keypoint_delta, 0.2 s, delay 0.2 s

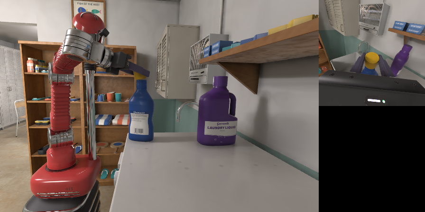R -75 -30 742, 63 25 73, 76 0 -65, 48. Camera 1360, 0 14 99, 100 -3 0

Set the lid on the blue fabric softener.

R505505504506498495491499508
